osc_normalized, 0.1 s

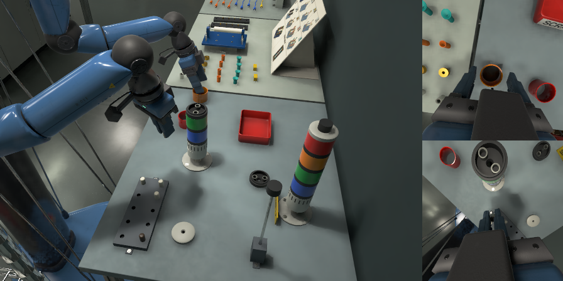R 394 -4 1000, 15 21 -97, 81 -59 0, 11. L 437 374 886, 37 -2 -93, -4 -100 0, 68. Base. Camera 544 -560 1503, -5 72 -69, 100 9 2

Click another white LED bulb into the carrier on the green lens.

[0.066, 0.083, 0.104, -0.001, -0.002, 0.018, 1.00, 0.000, 0.000, 0.000, 0.000, 0.000, 0.000, -0.44, 0.000, 0.000, 0.000]
